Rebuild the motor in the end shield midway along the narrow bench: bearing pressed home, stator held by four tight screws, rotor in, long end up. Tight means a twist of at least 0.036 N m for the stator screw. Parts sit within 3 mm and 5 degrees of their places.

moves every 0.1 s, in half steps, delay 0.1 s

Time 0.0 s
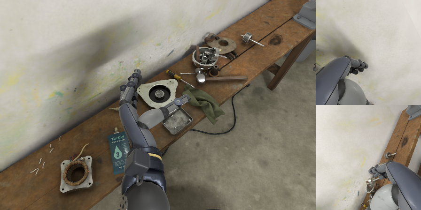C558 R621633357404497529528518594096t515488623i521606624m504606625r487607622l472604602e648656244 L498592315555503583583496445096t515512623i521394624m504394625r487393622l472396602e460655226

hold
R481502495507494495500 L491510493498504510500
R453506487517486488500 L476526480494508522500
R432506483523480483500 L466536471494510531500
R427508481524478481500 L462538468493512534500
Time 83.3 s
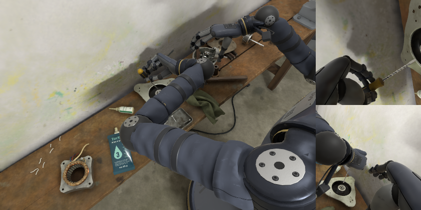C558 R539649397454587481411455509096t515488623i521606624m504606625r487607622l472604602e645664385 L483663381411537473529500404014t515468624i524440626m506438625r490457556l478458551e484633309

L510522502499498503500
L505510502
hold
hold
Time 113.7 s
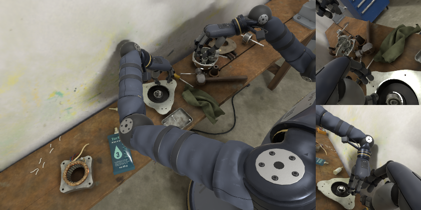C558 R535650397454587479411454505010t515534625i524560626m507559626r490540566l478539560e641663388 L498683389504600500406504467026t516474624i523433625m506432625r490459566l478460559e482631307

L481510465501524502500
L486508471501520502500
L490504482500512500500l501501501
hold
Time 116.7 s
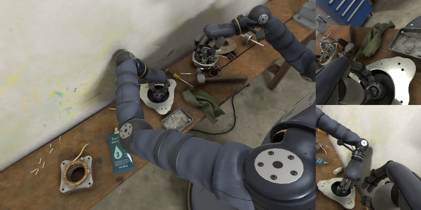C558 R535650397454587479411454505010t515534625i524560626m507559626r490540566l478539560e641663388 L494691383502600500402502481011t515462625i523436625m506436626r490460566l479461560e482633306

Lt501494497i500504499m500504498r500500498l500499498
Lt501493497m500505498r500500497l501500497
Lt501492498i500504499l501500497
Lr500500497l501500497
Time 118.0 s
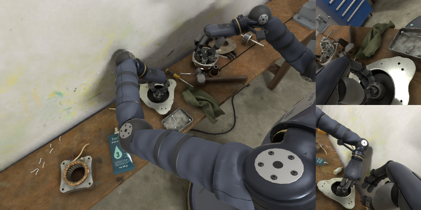C558 R535650397454587479411454505010t515534625i524560626m507559626r490540566l478539560e641663388 L493690383502600501402502481007t515460624i524438625m506437625r491459557l479460552e482632306

Lt500495498m500503499
Lt500498500i500501500m500501500r501500500
Lt500501500i500499500m500499500r501501501l500501501
hold
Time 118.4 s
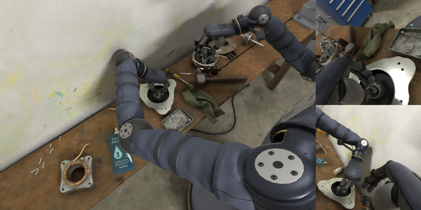C558 R535650397454587479411454505010t515534625i524560626m507559626r490540566l478539560e641663388 L493690383502600501402502481008t515460624i524437625m506437625r490458557l478459551e482632306

L497500499
L496500500
hold
Lm500501499
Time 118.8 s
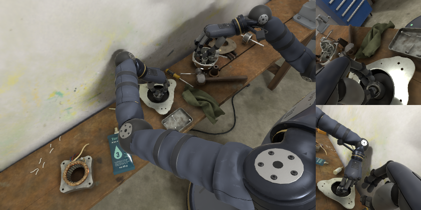C558 R535650397454587479411454505010t515534625i524560626m507559626r490540566l478539560e641663388 L493690383502600500402502481010t515461623i524436625m506436625r491459557l478460552e482632306

L497500499m500502499
hold
Li500502500
L500502500
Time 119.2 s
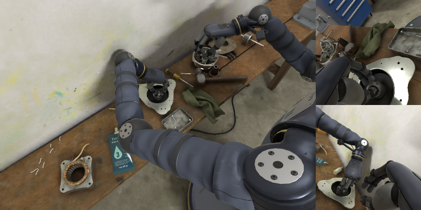C558 R535650397454587479411454505010t515534625i524560626m507559626r490540566l478539560e641663388 L493690383502600500402502481010t515461623i524436625m506436625r491459558l478460552e482632306

hold
Lt500503500i500499499m500499500
Li499498499
hold
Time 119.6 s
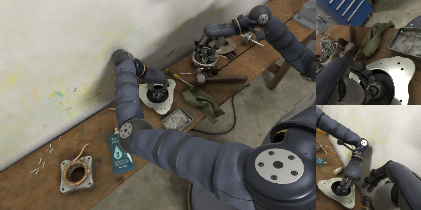C558 R535650397454587479411454505010t515534625i524560626m507559626r490540566l478539560e641663388 L493691383502600500402502481011t515462623i524436625m506436625r491459558l478460552e482632306

Lm499499500
L500498500499500503500i500499500
L504498500497504514500
L507496501497506528500e490482502
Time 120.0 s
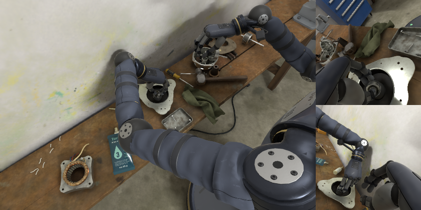C558 R535650397454587479411454505010t515534625i524560626m507559626r490540566l478539560e641663388 L492691383500600500402500481014t515464623i524434625m506434625r491459558l478460552e482632306

L509494501495508535500i500502500m501500500
L509494501496508537500t500504501i500503501m501501501r499500503l501501502
L509498501495508535500t500505501m501503501r499501504l501501504
L507502501496508530500l500501503
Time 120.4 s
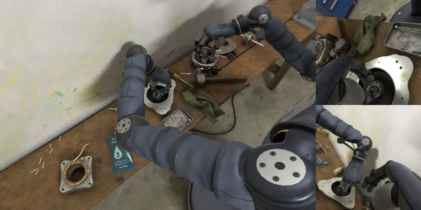C558 R535650397454587479411454505010t515534625i524560626m507559626r490540566l478539560e641663388 L493690383475597497404475487015t515466624i524436625m506434625r490459559l479460553e481628307

L504502500r500501503l500500502
L500502500500502504500l500500502
L497502499501500502500r500500502
hold
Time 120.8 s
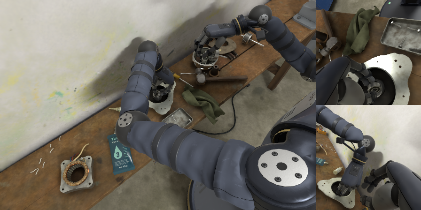C558 R535650397454587479411454505010t515534625i524560626m507559626r490540566l478539560e641663388 L494690383465594497407465490016t515469624i524438625m507437626r490461563l478461557e481627308

Lr500499501l500500501
L500502500t500499500i500501500m500503500r500499503l500500502
Lt500495500i500505500m500506500
Lr500500502
